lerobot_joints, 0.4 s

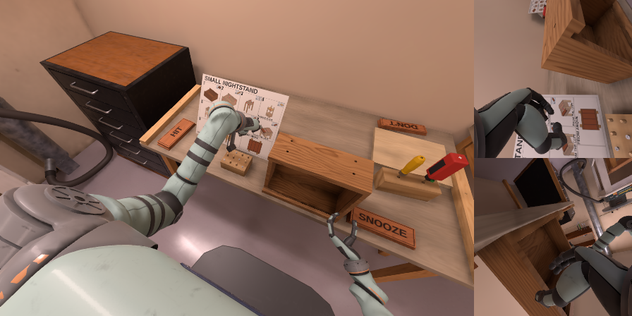R joints 0 23 -29 71 -18 57 -92, 428 -174 820, 96 2 28, -3 100 2, 42, tips 13 12 105, 17 67 106, 3 67 106. L joints 23 14 -1 103 45 -89 -14, 545 233 941, 35 29 -89, -72 69 -6, 10, tips 15 -24 90, 15 -55 91, 5 -36 63. Torso joints 318. Base. Head 27 50. Camera 89 35 1440, 53 29 -80, 45 -89 -3
{"right_j1.pos": 0.3, "right_j2.pos": 23.0, "right_j3.pos": -29.2, "right_j4.pos": 71.2, "right_j5.pos": -18.2, "right_j6.pos": 56.6, "right_j7.pos": -92.5, "right_grip.pos": 53, "right_thumb_x.pos": 12.8, "right_thumb_y.pos": 11.8, "right_thumb_z.pos": 104.5, "right_index_x.pos": 17.4, "right_index_y.pos": 66.6, "right_index_z.pos": 105.7, "right_middle_x.pos": 3.1, "right_middle_y.pos": 66.9, "right_middle_z.pos": 105.6, "left_j1.pos": 23.4, "left_j2.pos": 14.1, "left_j3.pos": -0.6, "left_j4.pos": 103.4, "left_j5.pos": 45.1, "left_j6.pos": -88.5, "left_j7.pos": -13.8, "left_grip.pos": 12, "left_thumb_x.pos": 14.7, "left_thumb_y.pos": -23.8, "left_thumb_z.pos": 90.1, "left_index_x.pos": 14.6, "left_index_y.pos": -55.5, "left_index_z.pos": 91.2, "left_middle_x.pos": 5.1, "left_middle_y.pos": -36.5, "left_middle_z.pos": 62.6, "t1.pos": 317.8, "forward.pos": 0.0, "left.pos": 0.0, "turn_left.pos": 0.0, "pan.pos": 27.0, "tilt.pos": 49.9}

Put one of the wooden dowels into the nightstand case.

{"right_j1.pos": 0.3, "right_j2.pos": 22.9, "right_j3.pos": -29.2, "right_j4.pos": 71.1, "right_j5.pos": -18.2, "right_j6.pos": 56.7, "right_j7.pos": -92.5, "right_grip.pos": 53, "right_thumb_x.pos": 12.9, "right_thumb_y.pos": 11.5, "right_thumb_z.pos": 104.6, "right_index_x.pos": 17.4, "right_index_y.pos": 66.5, "right_index_z.pos": 105.7, "right_middle_x.pos": 3.1, "right_middle_y.pos": 67.6, "right_middle_z.pos": 105.5, "left_j1.pos": 20.6, "left_j2.pos": 12.6, "left_j3.pos": 3.7, "left_j4.pos": 95.0, "left_j5.pos": 47.0, "left_j6.pos": -86.0, "left_j7.pos": -7.7, "left_grip.pos": 12, "left_thumb_x.pos": 14.6, "left_thumb_y.pos": -23.6, "left_thumb_z.pos": 90.0, "left_index_x.pos": 14.6, "left_index_y.pos": -55.6, "left_index_z.pos": 91.3, "left_middle_x.pos": 5.0, "left_middle_y.pos": -36.5, "left_middle_z.pos": 62.8, "t1.pos": 318.2, "forward.pos": -0.2, "left.pos": -0.1, "turn_left.pos": 0.0, "pan.pos": 26.9, "tilt.pos": 49.9}
